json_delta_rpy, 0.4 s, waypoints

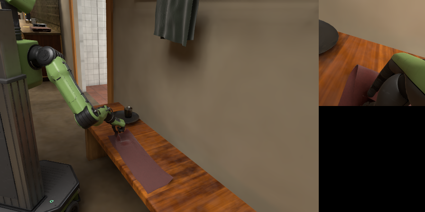R 361 -405 53, 23 15 -96, 56 -83 1, 4, tips 15 33 124, 16 60 126, 6 44 74, -10 40 66. Camera -913 -887 796, 92 15 -37, 19 -98 7

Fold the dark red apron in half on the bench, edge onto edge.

{"arm": {"position": {"x": -0.8, "y": 1.9, "z": 0.8}, "rotation": {"roll": -0.3, "pitch": 0.4, "yaw": 0.0}, "grip": 0.00, "thumb": {"thumb_x": 0.0, "thumb_y": 6.2, "thumb_z": 0.0}, "index": {"index_x": 1.7, "index_y": -9.9, "index_z": -0.9}, "middle": {"middle_x": 0.0, "middle_y": 0.1, "middle_z": 0.2}, "ring": {"ring_x": 0.0, "ring_y": 0.0, "ring_z": 0.2}}}
